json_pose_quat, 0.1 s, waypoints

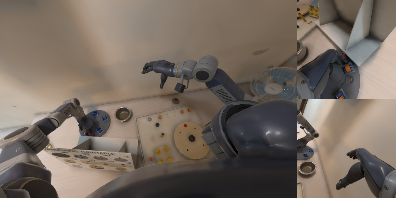R 432 -148 421, 32 27 -91, 70 58 42, 96, tips 15 -12 123, 21 106 124, 4 106 125, -13 107 122, -28 104 102. L 424 363 40, -15 43 -89, 66 71 24, 35, tips 15 -10 124, 15 -77 125, 6 -44 73, -10 -40 62, -21 -39 57. Base. Head -17 57. Camera 102 -20 786, 52 -16 -84, -30 -95 0
{"right": {"position": [0.432, -0.148, 0.421], "rotation": [0.091, 0.413, 0.885, 0.193], "gripper": 0.096, "thumb": [0.015, -0.012, 0.123], "index": [0.021, 0.106, 0.124], "middle": [0.004, 0.106, 0.125], "ring": [-0.013, 0.107, 0.122], "little": [-0.028, 0.104, 0.102]}, "left": {"position": [0.424, 0.363, 0.040], "rotation": [0.147, -0.332, -0.913, -0.184], "gripper": 0.035, "thumb": [0.015, -0.010, 0.124], "index": [0.015, -0.077, 0.125], "middle": [0.006, -0.044, 0.073], "ring": [-0.010, -0.040, 0.062], "little": [-0.021, -0.039, 0.057]}, "base": [0.000, 0.000, 0.000], "head": [-0.305, 0.996]}

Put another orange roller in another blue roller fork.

{"right": {"position": [0.432, -0.149, 0.421], "rotation": [0.094, 0.415, 0.885, 0.191]}, "left": {"position": [0.422, 0.359, 0.040], "rotation": [0.145, -0.333, -0.914, -0.181], "gripper": 0.039, "thumb": [0.015, -0.011, 0.125], "index": [0.015, -0.088, 0.125], "ring": [-0.010, -0.040, 0.064], "little": [-0.021, -0.039, 0.060]}, "head": [-0.294, 0.991]}
